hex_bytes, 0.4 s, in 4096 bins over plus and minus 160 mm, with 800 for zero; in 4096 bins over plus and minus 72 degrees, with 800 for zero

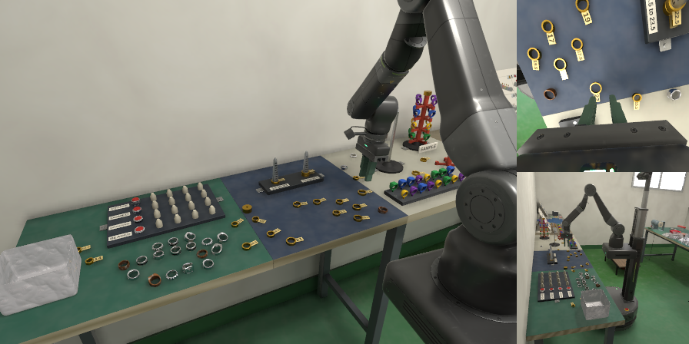R 336 499 902, -9 100 -2, -25 0 97, 24. Base. Camera 1358, -2 47 88, 100 3 0

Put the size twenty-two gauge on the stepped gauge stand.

7667648DD800800800C8A800800800
